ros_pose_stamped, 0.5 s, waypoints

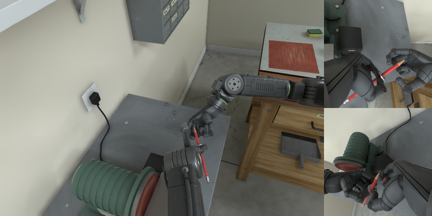R 441 -234 175, -8 97 -24, 87 -5 -50, 17, tips 14 19 91, 14 61 92, 6 37 62, -8 34 55, -18 33 50. L 432 -213 160, -59 -67 -45, -68 13 72, 0, tips 16 -29 90, 16 -45 92, 5 -38 54, -9 -35 49, -18 -35 44. Camera 431 153 719, 19 -66 -72, -98 -20 -8
right_pose: {position: {x: 0.4407, y: -0.2340, z: 0.1751}, orientation: {x: -0.669, y: -0.416, z: -0.283, w: 0.548}}
right_gripper: {position: 0.0173}
right_thumb: {thumb_x: 0.0136, thumb_y: 0.0188, thumb_z: 0.0908}
right_index: {index_x: 0.0138, index_y: 0.0607, index_z: 0.0917}
right_middle: {middle_x: 0.0057, middle_y: 0.0367, middle_z: 0.0621}
right_ring: {ring_x: -0.0079, ring_y: 0.0335, ring_z: 0.0549}
right_little: {little_x: -0.0183, little_y: 0.0332, little_z: 0.0497}
left_pose: {position: {x: 0.4325, y: -0.2130, z: 0.1600}, orientation: {x: 0.661, y: -0.537, z: -0.023, w: 0.524}}
left_gripper: {position: 0.0000}
left_thumb: {thumb_x: 0.0160, thumb_y: -0.0294, thumb_z: 0.0901}
left_index: {index_x: 0.0158, index_y: -0.0449, index_z: 0.0916}
left_middle: {middle_x: 0.0053, middle_y: -0.0379, middle_z: 0.0538}
left_ring: {ring_x: -0.0088, ring_y: -0.0351, ring_z: 0.0486}
left_little: {little_x: -0.0179, little_y: -0.0345, little_z: 0.0437}

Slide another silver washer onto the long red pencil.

right_pose: {position: {x: 0.4937, y: -0.4128, z: 0.0994}, orientation: {x: -0.809, y: -0.450, z: -0.244, w: 0.291}}
right_gripper: {position: 0.0200}
right_thumb: {thumb_x: 0.0135, thumb_y: 0.0169, thumb_z: 0.0908}
right_index: {index_x: 0.0138, index_y: 0.0623, index_z: 0.0917}
right_middle: {middle_x: 0.0057, middle_y: 0.0368, middle_z: 0.0623}
right_ring: {ring_x: -0.0080, ring_y: 0.0336, ring_z: 0.0547}
right_little: {little_x: -0.0182, little_y: 0.0333, little_z: 0.0498}
left_pose: {position: {x: 0.4322, y: -0.2133, z: 0.1601}, orientation: {x: 0.661, y: -0.536, z: -0.024, w: 0.524}}
left_gripper: {position: 0.0006}
left_thumb: {thumb_x: 0.0160, thumb_y: -0.0324, thumb_z: 0.0891}
left_index: {index_x: 0.0166, index_y: -0.0410, index_z: 0.0891}
left_middle: {middle_x: 0.0053, middle_y: -0.0374, middle_z: 0.0542}
left_ring: {ring_x: -0.0085, ring_y: -0.0348, ring_z: 0.0489}
left_little: {little_x: -0.0174, little_y: -0.0341, little_z: 0.0439}
